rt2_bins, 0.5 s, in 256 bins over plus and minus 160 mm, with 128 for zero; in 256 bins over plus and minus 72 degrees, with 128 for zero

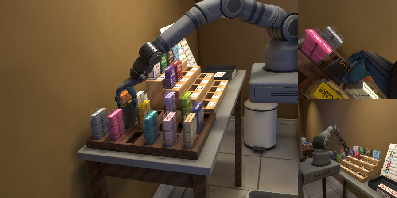R 589 321 881, 0 -1 -100, 100 -3 0, 33, tips 13 16 105, 18 62 105, 4 63 106. Base. Camera 128 1277 1259, 35 -88 -32, -94 -33 -10

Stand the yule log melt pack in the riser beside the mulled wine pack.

0 128 128 127 128 128 128 231 128 139 127 127 121 127 128 122 127 128 128 128
